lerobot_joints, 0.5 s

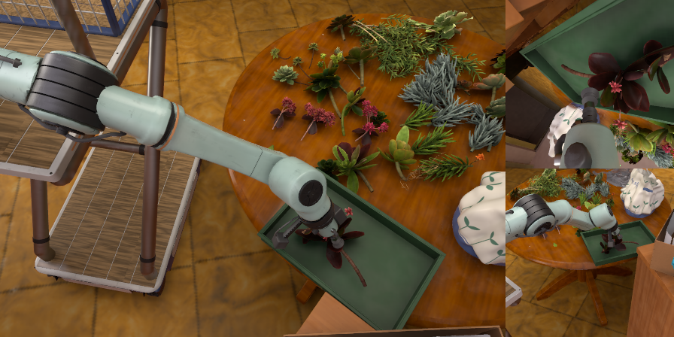R joints -78 83 26 53 -74 26 -1, 345 795 831, 14 53 -84, -64 -60 -49, 40. Camera 658 665 1564, -53 -9 -84, -17 98 0
{"j1.pos": -78.0, "j2.pos": 83.3, "j3.pos": 26.3, "j4.pos": 52.6, "j5.pos": -73.7, "j6.pos": 25.9, "j7.pos": -0.7, "grip.pos": 100}

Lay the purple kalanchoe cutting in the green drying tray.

{"j1.pos": -75.2, "j2.pos": 71.9, "j3.pos": 26.2, "j4.pos": 65.6, "j5.pos": -74.5, "j6.pos": 26.2, "j7.pos": 3.2, "grip.pos": 100}
